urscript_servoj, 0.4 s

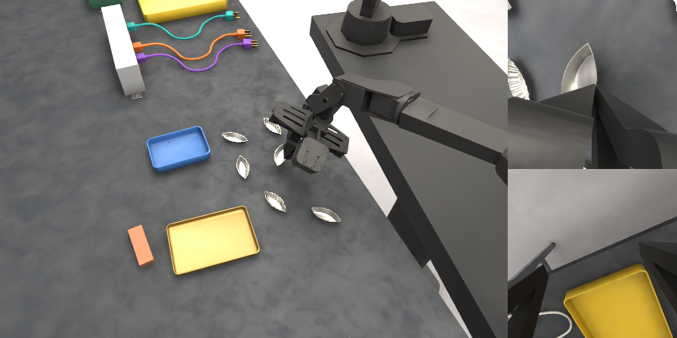R joints -39 2 86 -4 95 -37, 331 -709 204, -8 -2 -100, 4 100 -2, 66. L joints 59 44 57 -15 61 126, 418 -27 32, 36 -15 -92, -81 44 -39, 0. Camera 584 423 608, -13 -60 -79, -98 21 0
servoj([-0.6860, 0.0387, 1.4987, -0.0657, 1.6515, -0.6524]) # right
rq_move(0) # right
servoj([1.0230, 0.7643, 0.9936, -0.2660, 1.0637, 2.1964]) # left
rq_move(255) # left

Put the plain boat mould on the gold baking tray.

servoj([1.0228, 0.7558, 0.9688, -0.2594, 1.0947, 2.1855]) # left
